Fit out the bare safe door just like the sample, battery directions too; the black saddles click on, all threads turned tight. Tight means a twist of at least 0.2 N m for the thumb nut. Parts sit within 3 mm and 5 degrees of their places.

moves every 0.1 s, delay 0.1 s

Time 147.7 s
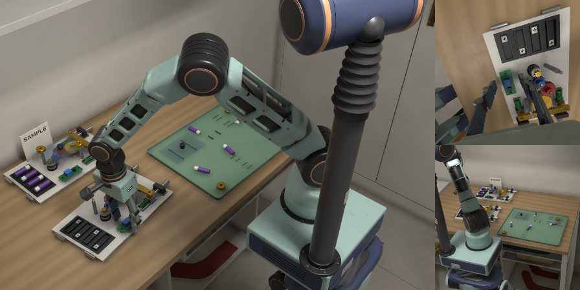C540 R437755479503600506417500556060e493622457

R503476503500501500500
R506467509500503500500
R514468521500507500500
R525478538500512499500e518485512
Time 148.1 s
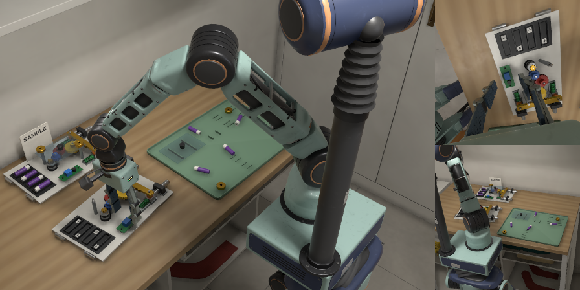C540 R439743482503600506419499558060e501614459

R532490548499515499500e513490515
R534497552499516500500
R533501551500516500500
R534503551501516499500
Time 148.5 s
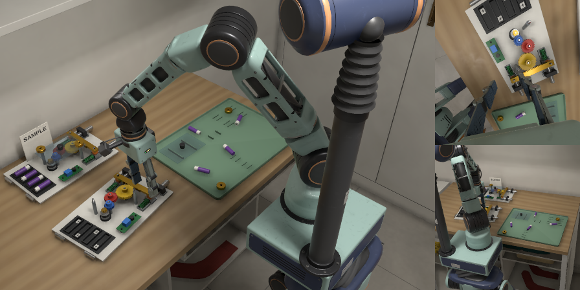C540 R453739503504600503434500575060e506611468

R534504550500516499500
R534503551500516499500e499502521
R534503551501516499500e498504521
R534504551501516500500e499505524
